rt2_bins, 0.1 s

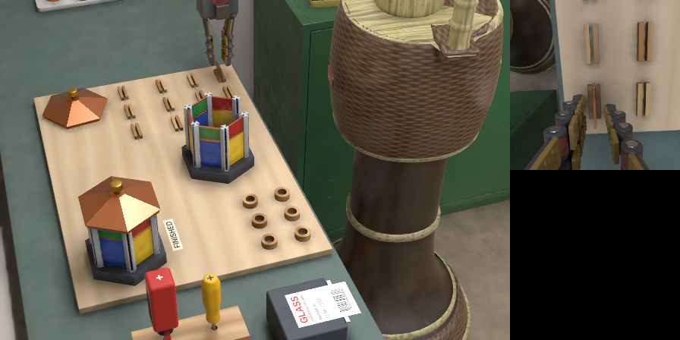R 462 -103 981, 0 0 -100, 98 20 0, 22. Base. Camera 564 1667 2111, -8 -76 -65, -99 11 0

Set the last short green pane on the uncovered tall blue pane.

0 128 128 122 128 128 128 212 128 128 128
